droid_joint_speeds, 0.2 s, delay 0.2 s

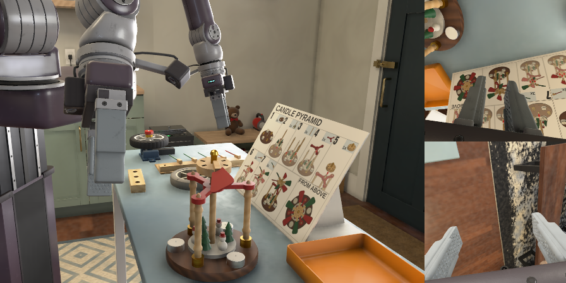R joints 32 -3 47 112 93 -18 19, 322 -439 304, 15 -47 -87, 48 -73 48, 94. L joints -3 -2 53 112 61 5 -55, 368 155 250, 25 -9 -96, -2 100 -10, 27. Torso joints 858. Base. Camera 512 -824 459, -17 95 -26, 98 18 2

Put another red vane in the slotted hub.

[0.00, -0.01, 0.00, 0.00, 0.00, 0.00, 0.00, 0.00, 0.68, 0.77, -0.60, 0.12, 0.37, -0.31, 0.38, 0.72, 0.000, 0.000, 0.000, 0.00]
